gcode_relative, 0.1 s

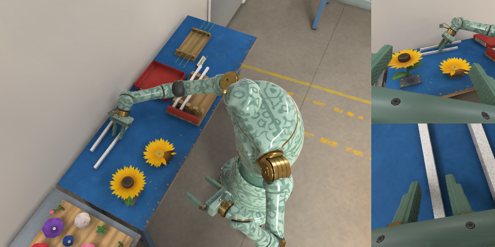R 745 -305 31, 47 46 -75, 69 -73 -1, 36. L 458 228 313, 51 -86 -7, -83 -47 -31, 110. Base. Camera 622 755 1621, -13 -53 -84, -96 29 -4

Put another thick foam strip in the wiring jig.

T1 G91 G1 X0.1 Y0.3 Z-2.6
